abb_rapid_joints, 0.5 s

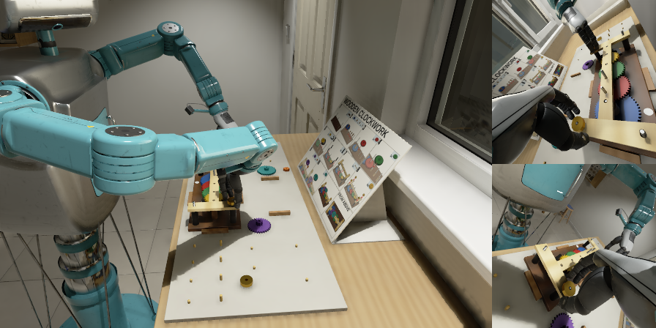R joints 94 35 -99 78 127 -69 -80, 487 -134 96, 0 0 -100, -39 92 0, 37, tips 15 21 124, 24 73 125, 7 73 125. L joints 117 42 -130 112 75 -26 31, 484 137 94, -1 0 -100, -68 74 1, 37, tips 15 -20 125, 24 -73 125, 7 -73 125. Torso joints 321. Base. Camera 480 -863 564, 5 89 -45, 100 -6 -1
T_ROB_R: MoveAbsJ [93.6,35.3,-98.7,78.4,127.0,-69.1,-80.1], vmax, fine, tool0;
T_ROB_R: g_MoveTo 37.0;
T_ROB_R: Set_thumb [14.8,20.8,124.5];
T_ROB_R: Set_index [24.1,72.9,125.4];
T_ROB_R: Set_middle [6.7,72.7,125.5];
T_ROB_L: MoveAbsJ [116.9,42.3,-130.4,111.9,74.7,-26.3,31.1], vmax, fine, tool0;
T_ROB_L: g_MoveTo 37.3;
T_ROB_L: Set_thumb [15.3,-20.4,124.6];
T_ROB_L: Set_index [23.9,-72.8,125.1];
T_ROB_L: Set_middle [6.8,-72.7,125.1];
Set_torso [321.3];
Set_base [0.0,0.0,0.0];

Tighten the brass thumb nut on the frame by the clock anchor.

T_ROB_R: MoveAbsJ [93.3,14.8,-99.7,53.2,122.5,-102.8,-127.2], vmax, fine, tool0;
T_ROB_R: g_MoveTo 37.6;
T_ROB_R: Set_thumb [14.7,20.9,124.5];
T_ROB_R: Set_index [24.1,73.0,125.4];
T_ROB_R: Set_middle [6.8,72.8,125.4];
T_ROB_L: MoveAbsJ [99.6,37.7,-107.7,119.5,46.2,-76.9,98.0], vmax, fine, tool0;
T_ROB_L: g_MoveTo 37.6;
T_ROB_L: Set_thumb [15.8,-20.4,124.6];
T_ROB_L: Set_index [24.0,-73.7,125.4];
T_ROB_L: Set_middle [6.7,-72.0,124.9];
Set_base [0.0,0.1,0.0];
